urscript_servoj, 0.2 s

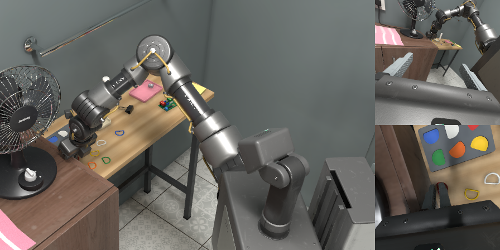R joints -42 132 16 106 -52 -3 4, 517 -555 15, 25 -30 -92, -77 -64 0, 10. L joints 72 62 -65 144 -18 4 -82, 372 81 203, 11 -99 -10, -99 -12 11, 110. Torso joints 490. Camera 401 718 1252, -14 -74 -65, -99 12 8
servoj([-0.7279, 2.2964, 0.2744, 1.8419, -0.9004, -0.0498, 0.0685]) # right
rq_move(232) # right
servoj([1.2498, 1.0809, -1.1376, 2.5097, -0.3109, 0.0720, -1.4374]) # left
rq_move(0) # left
set_torso([0.490])

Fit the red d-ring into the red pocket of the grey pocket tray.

servoj([-0.7338, 2.2935, 0.2751, 1.8356, -0.8952, -0.0432, 0.0637]) # right
rq_move(255) # right
servoj([1.2507, 1.0792, -1.1378, 2.5081, -0.3119, 0.0719, -1.4365]) # left
